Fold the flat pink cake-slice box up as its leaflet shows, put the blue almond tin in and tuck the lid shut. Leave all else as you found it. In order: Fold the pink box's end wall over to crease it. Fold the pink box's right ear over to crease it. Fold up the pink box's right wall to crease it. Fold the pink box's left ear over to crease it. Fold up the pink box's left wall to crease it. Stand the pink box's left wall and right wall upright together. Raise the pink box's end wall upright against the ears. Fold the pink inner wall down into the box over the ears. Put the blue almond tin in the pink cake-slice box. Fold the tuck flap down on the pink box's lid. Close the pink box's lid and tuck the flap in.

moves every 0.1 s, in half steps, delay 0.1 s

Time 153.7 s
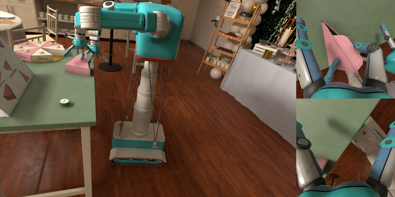C531 R416630567499599483600500498126t500396600i604500600m500604601r395500599e430544639 L403608531486598517437478575051t500532623i596500609m500468623r406500610e443536461

L509512501482500486500m500499500
L510512505478500483500
Rr499500498 L515510505482500486500
L518506502487500490500
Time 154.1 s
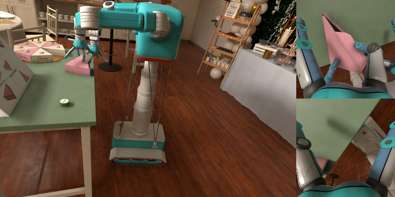C531 R416630567499599484600500498126t500396600i604500600m500604601r395500599e430544639 L405611530496600506436493576052t500533623i596500609m500468623r406500610e441537467

L520506503490500491500
L519508504491500493500
L514510503488500492500
L510512503487500490500
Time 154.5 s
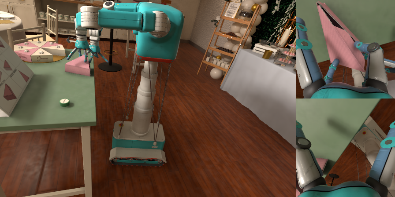C531 R416630567499599484600500498126t500396600i604500600m500604601r395500599e430544639 L408613531502600497435504576054t500534624i596500609m500467623r406500610e440538472

L505514507487500488500t500497499
L503514507487500488500t500496499
Rr499500499 L502508506490500491500m500500501
Lt500497499m500501500r498500498
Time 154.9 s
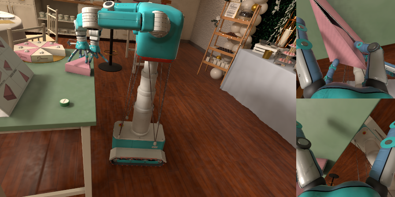C531 R416630567499599484600500498126t500396600i604500600m500604601r395500599e430544639 L409615532511599488436516575054t500534623i596500609m500467623r406500610e439540480

L502500499t500494499i499500501m500507499r499500499
Lt500491498i497500503m500512497r502500501
Lt500491497i495500504m500513496r504500503
Lt500493498i495500504m500511497r505500504
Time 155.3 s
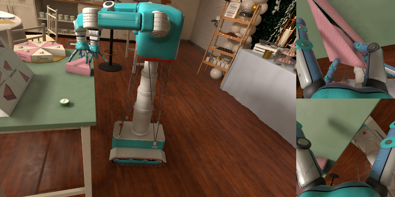C531 R416630567499599483600500498126t500396599i604500600m500604601r395500599e430544639 L409616532513598486437519575051t500532623i595500609m500468623r407500612e439540482

Lt500496499i495500504m500507499r503500502
Rr498500497 Lt500498500i495500504m500504500r500500499
Lt500499500i495500503m500502500r497500498
L503502501t500499500i499500501m500501500r496500497
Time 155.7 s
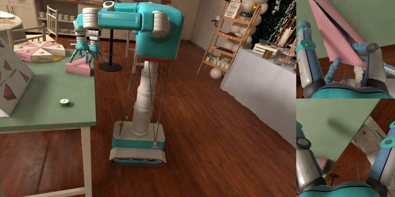C531 R416630567499599483600500498126t500396599i604500600m500604601r395500599e430544639 L409616532513598485437519575045t500530623i589500614m500471622r415500617e439540482

Rr499500498 L503504503500498500500t500501500i505500496m500498501r492500494
L497502510501498502500t500503500i509500493m500495501r495500496
L489498515503498503500i508500494m500495501r495500495
R501496502 L489496511t500501500m500496501r495500496
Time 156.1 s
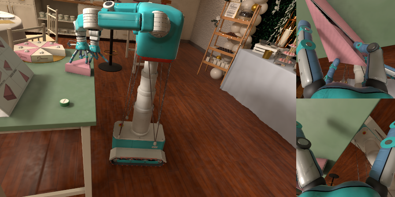C531 R416630567499599484600500498126t500395599i604500600m500604601r395500599e430544639 L409617533513598486436519574052t500534623i591500613m500469623r409500613e439541483

R503488501 Lm500498500
R512488508 L500500500501500502500
R522490517r499500498 L501500502
R523488538r499500498 L502504506501500504500m500501500
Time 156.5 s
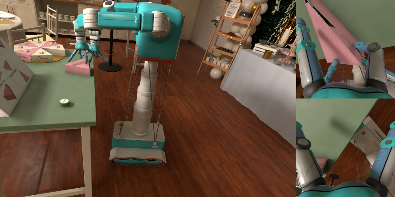C531 R417629568499599485600500497126t500395599i604500600m500604601r396500600e430543640 L407617534512598487436518574057t500535623i595500609m500464623r404500609e439541484

R520484557 L503506507503500503500
R507472573e517468560 L504508509506500504500m500502500
R495460577 L503506507507500506500
R493458559r497500497 L502504506507500506500m500503500
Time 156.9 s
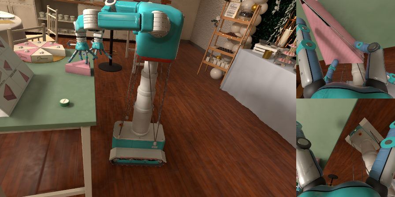C531 R420626579499599486600500497126t500395599i604500600m500604601r397500602e432539650 L407618536510599489435515575057t500535623i595500609m500464623r404500609e439542484

R498468539 L501506502
R496468529 L501504502503500503500m500503500
R498468529 L502504499
R499478520 Lm500503500
